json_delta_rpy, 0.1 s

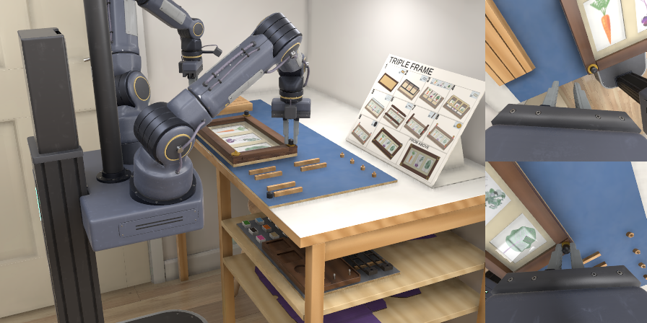R 503 45 61, 0 0 -100, 87 -50 0, 15. L 342 451 121, 0 0 -100, -50 -87 0, 29. Camera -257 -1450 653, 35 86 -37, 92 -38 -3

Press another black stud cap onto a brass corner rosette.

{"right": {"position": {"x": -0.4, "y": 0.0, "z": -0.1}, "grip": 0.26}}
